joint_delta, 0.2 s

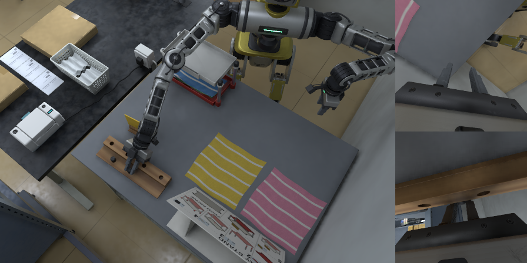R joints 82 35 -113 30 -96 28 36, 704 -498 28, 65 -31 -69, 42 91 0, 21. L joints 109 55 -91 114 106 -99 -30, 385 222 212, 0 0 -100, -100 -1 0, 41. Torso joints 335. Base. Camera 1080 -139 1236, -44 -8 -89, -17 99 -1

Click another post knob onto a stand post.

R514511492524486506519480 B500500500
